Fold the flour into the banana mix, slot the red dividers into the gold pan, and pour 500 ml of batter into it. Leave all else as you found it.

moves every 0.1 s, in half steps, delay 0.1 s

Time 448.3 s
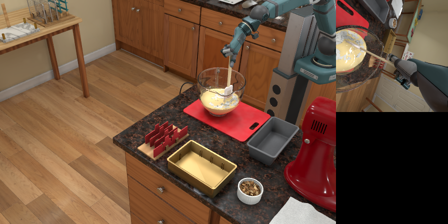C537 R555669588421557524487522403000t566595580i522546559m505545554e674626646

R432510524513494519500i501502496m500503498
R457552515508496514500
R492576498500498504500
R528572479492502493500
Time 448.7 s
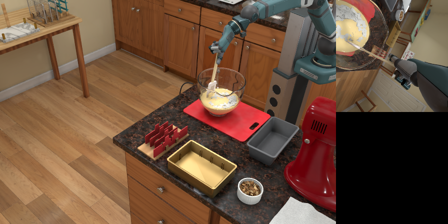C537 R543672592415547525487527405000t566595579i523545558m505545553e668629645

R550542464488504484500m500502499
R561496456486506481500
R552456460486506483500
R528424479i500501499m500501499
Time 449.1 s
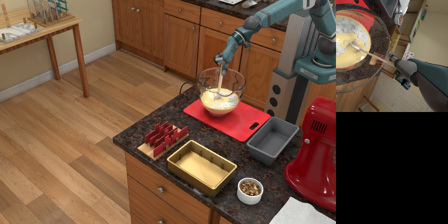C537 R551681586420556523487521403000t566595579i523545558m505545553e671628644

R501422503500500500500
R481444521506498506500
R476472526508498507500
R484490516506498506500i500502497m500503499
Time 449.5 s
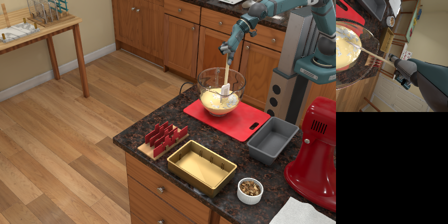C537 R553667585421557523487520403000t566595579i523545559m505545553e673626645

hold
hold
Rm500502499
hold
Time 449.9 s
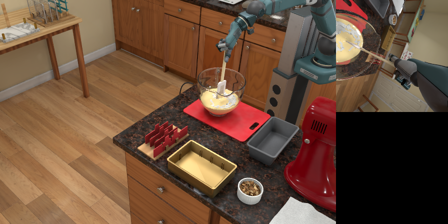C537 R551665587420555523487523403000t566595579i523546558m505545553e672627645

hold
hold
R521506512500502496500
R538518522499504493500
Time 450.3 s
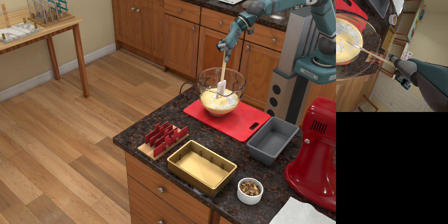C537 R551665587420555523487523403000t566595579i523546558m505545553e672627645

R538546522499502493500i500501499m500501500
R522572517502502497500m500501499
R491572520505498503500
R467548530509496509500
